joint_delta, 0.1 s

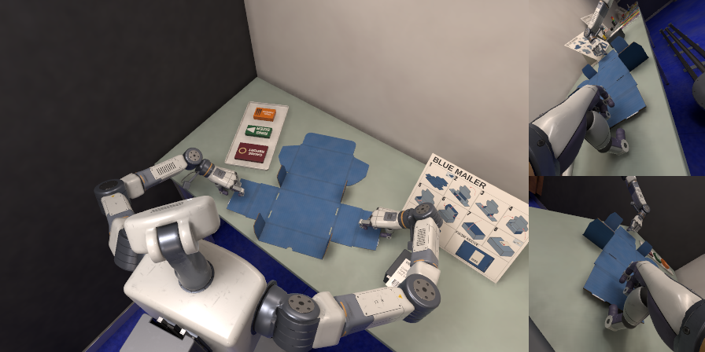R joints 54 44 -66 55 124 -78 -102, 557 -272 15, -3 26 -97, -9 96 26, 30, tips 16 16 107, 16 78 107, 6 44 74, -10 40 66, -21 39 60. L joints 44 57 -65 79 125 -59 -89, 504 261 15, 2 -26 -97, -10 96 -26, 29, tips 16 -16 107, 16 -78 108, 6 -43 74, -10 -40 66, -22 -39 60. Torso joints 741. Base. Camera -146 -382 1352, 47 35 -81, 45 -89 -12

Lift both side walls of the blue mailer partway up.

R498480505453508484473500t500500500i500500500m500500499r500500500l500500499 L496478502474510500481500t500500500m500500500r500500500l500500500 B500500500
